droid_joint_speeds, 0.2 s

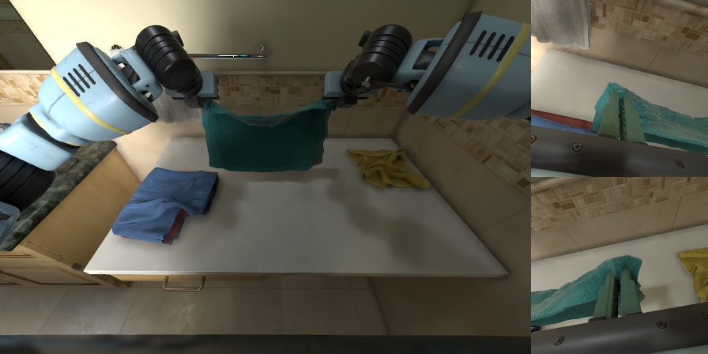R joints 132 36 -98 89 -118 63 -118, 703 -189 1120, 77 2 -64, 2 -100 0, 6. L joints 112 30 -68 88 45 -81 54, 704 175 1119, 77 1 -64, 2 -100 0, 4. Torso joints 421. Base. Head 0 46. Camera 186 3 1330, 70 0 -71, 0 -100 0

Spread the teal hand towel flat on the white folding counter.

[0.02, -0.03, 0.00, 0.02, -0.01, 0.04, 0.04, 0.93, 0.00, 0.05, 0.01, 0.06, 0.01, 0.00, -0.02, 1.00, 0.000, 0.002, -0.007, 0.00, 0.00, 0.00]
